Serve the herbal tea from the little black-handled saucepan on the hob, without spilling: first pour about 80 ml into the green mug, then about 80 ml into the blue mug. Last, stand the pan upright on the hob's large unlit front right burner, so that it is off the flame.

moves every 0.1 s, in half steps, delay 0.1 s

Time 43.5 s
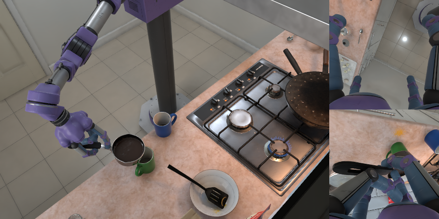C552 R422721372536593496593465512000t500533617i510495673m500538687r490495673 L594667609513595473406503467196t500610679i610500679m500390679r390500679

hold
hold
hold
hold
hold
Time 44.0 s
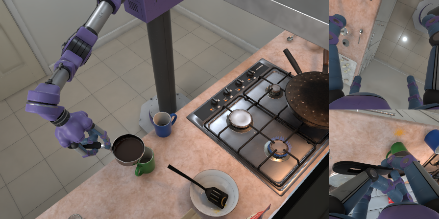C552 R422721372536593496593465512000t500533616i510495673m500538687r490495673 L594667609513595473406503467196t500610679i610500679m500390679r390500679

hold
hold
hold
hold
hold
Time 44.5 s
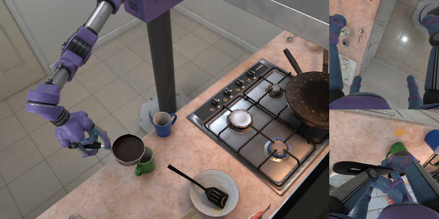C552 R422721372536593496593465512000t500533617i510495673m500538687r490495673 L594667609513595473406503467196t500610679i610500679m500390679r390500679

hold
hold
hold
hold
hold
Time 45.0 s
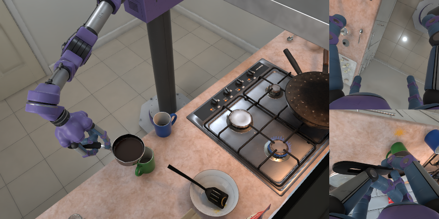C552 R422721372536593496593465512000t500533616i510495673m500538687r490495673 L594667609513595473406503467196t500610679i610500679m500390679r390500679

hold
hold
hold
hold
hold
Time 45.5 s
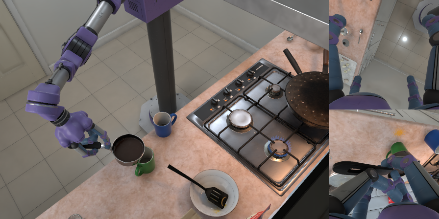C552 R422721372536593496593465512000t500533617i510495673m500538687r490495673 L594667609513595473406503467196t500610679i610500679m500390679r390500679

hold
hold
hold
hold
hold
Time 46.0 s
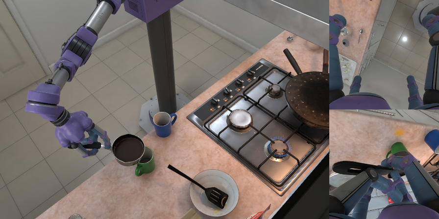C552 R422721372536593496593465512000t500533616i510495673m500538687r490495673 L594667609513595473406503467196t500610679i610500679m500390679r390500679

hold
hold
hold
hold
hold
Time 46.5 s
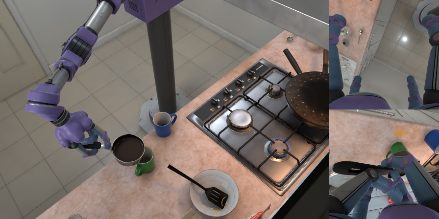C552 R422721372536593496593465512000t500533617i510495673m500538687r490495673 L594667609513595473406503467196t500610679i610500679m500390679r390500679

hold
hold
hold
hold
hold
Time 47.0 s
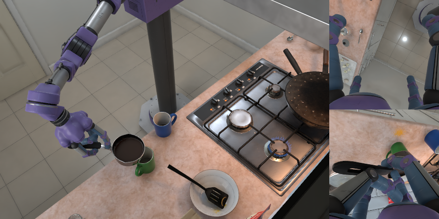C552 R422721372536593496593465512000t500533616i510495673m500538687r490495673 L594667609513595473406503467196t500610679i610500679m500390679r390500679

hold
hold
hold
hold
hold
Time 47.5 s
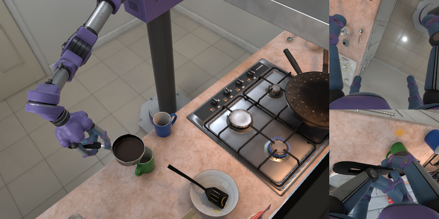C552 R422721372536593496593465512000t500533617i510495673m500538687r490495673 L594667609513595473406503467196t500610679i610500679m500390679r390500679

hold
hold
hold
hold
hold
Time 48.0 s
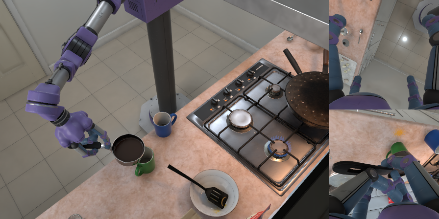C552 R422721372536593496593465512000t500533616i510495673m500538687r490495673 L594667609513595473406503467196t500610679i610500679m500390679r390500679

hold
hold
hold
hold
hold
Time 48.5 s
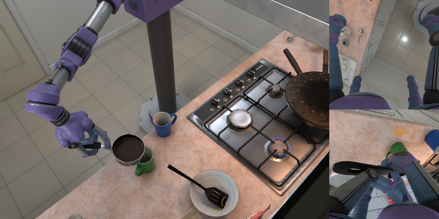C552 R422721372536593496593465512000t500533617i510495673m500538687r490495673 L594667609513595473406503467196t500610679i610500679m500390679r390500679

hold
hold
hold
hold
hold
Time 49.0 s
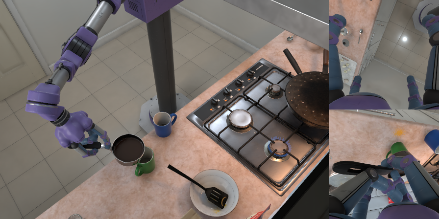C552 R422721372536593496593465512000t500533616i510495673m500538687r490495673 L594667609513595473406503467196t500610679i610500679m500390679r390500679

hold
hold
hold
hold
hold
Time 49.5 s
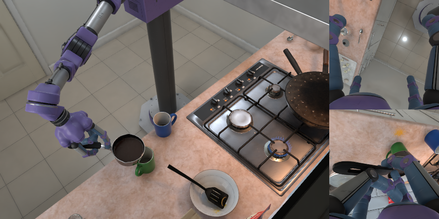C552 R422721372536593496593465512000t500533617i510495673m500538687r490495673 L594667609513595473406503467196t500610679i610500679m500390679r390500679

hold
hold
hold
hold
hold
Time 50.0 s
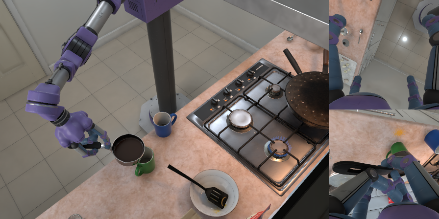C552 R422721372536593496593465512000t500533616i510495673m500538687r490495673 L594667609513595473406503467196t500610679i610500679m500390679r390500679

R500496500501500497500
R500494500500500500500
R503496501498500501500
R503496501498500501500
R501498502500502500500
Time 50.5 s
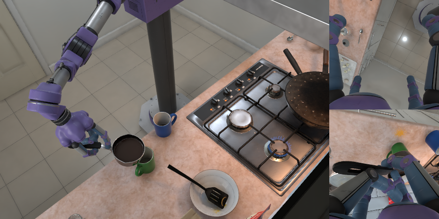C552 R423721372533594495594468513000t500533617i510495673m500538687r490495673 L594667609513595473406503467196t500610679i610500679m500390679r390500679

R501496502500502500500
R501496502498502501500
R503494501498500501500
R503492501500500500500
R503492501500500500500
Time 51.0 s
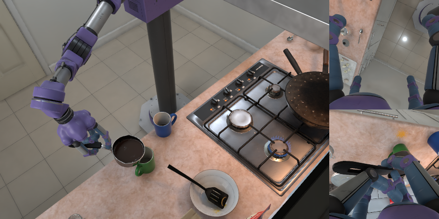C552 R423720372530595494595471512000t500533616i510495673m500538687r490495673 L594667609513595473406503467196t500610679i610500679m500390679r390500679

R503490501498500501500
hold
R503492501500500500500
hold
R501494502500500500500
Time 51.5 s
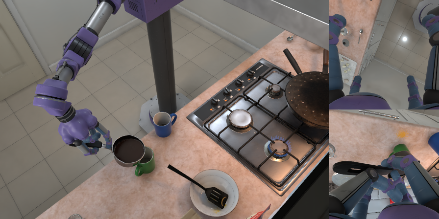C552 R424719372527596493596474512000t500533617i510495673m500538687r490495673 L594667609513595473406503467196t500610679i610500679m500390679r390500679

R500494500
hold
R503494501501500497500
R501494502
hold
